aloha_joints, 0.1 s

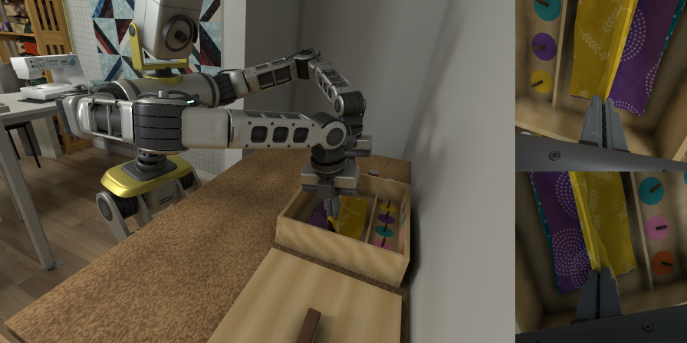R joints 98 5 -101 62 -77 69 -45, 552 49 883, 14 24 -96, 97 17 19, 2. L joints 117 43 -124 93 100 -68 -35, 517 245 885, 18 3 -98, -97 -17 -18, 2. Torso joints 312. Base. Camera 714 -485 1241, -52 73 -44, 80 60 5
[2.040, 0.745, -2.166, 1.631, 1.751, -1.195, -0.610, 0.02, 1.712, 0.086, -1.758, 1.090, -1.350, 1.201, -0.786, 0.02, 0.312, 0.000, 0.000, 0.000]

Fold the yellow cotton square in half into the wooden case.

[2.004, 0.768, -2.138, 1.664, 1.725, -1.209, -0.586, 0.01, 1.702, 0.101, -1.768, 1.133, -1.350, 1.203, -0.758, 0.01, 0.312, 0.000, 0.000, 0.000]
